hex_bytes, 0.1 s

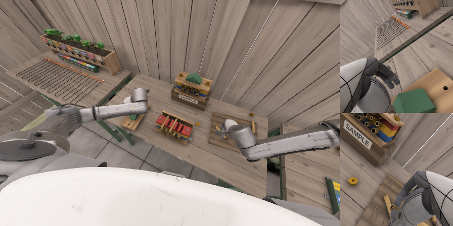R 315 637 287, 1 100 0, 34 0 94, 0, tips 18 39 122, 19 62 124, 7 48 68, -11 46 61. L -269 675 493, -4 100 1, 93 4 -38, 63, tips 12 -11 134, 25 -91 135, 7 -90 136, -11 -43 71. Base. Camera 770, 0 83 56, 100 0 0

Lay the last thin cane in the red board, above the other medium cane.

8CA7DE7CA7FE80068DFF7800800800800800800800800800800800800800800800800800800639800800800800800800800800800800800800800800800
